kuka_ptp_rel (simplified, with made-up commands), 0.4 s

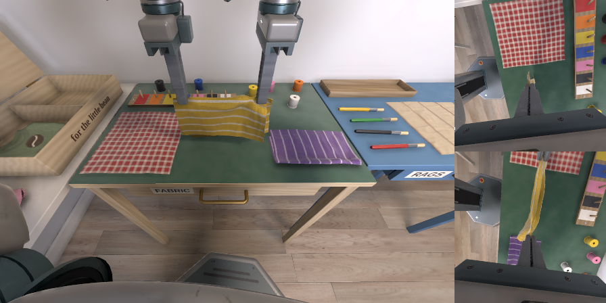R joints 120 20 -90 102 -61 94 -15, 508 -30 968, 1 0 -100, 99 12 1, 2. L joints 123 39 -92 114 120 -96 -6, 483 164 968, 0 0 -100, 99 13 0, 2. Torso joints 471. Base. Camera 132 10 1193, 64 8 -76, 12 -99 0

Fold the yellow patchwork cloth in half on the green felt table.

R: PTP_REL {A1 1.88, A2 1.74, A3 1.08, A4 8.14, A5 2.49, A6 -2.29, A7 6.11}
R: GRIP(0.0)
L: PTP_REL {A1 1.93, A2 0.86, A3 1.48, A4 7.30, A5 3.12, A6 2.07, A7 6.30}
L: GRIP(0.0)
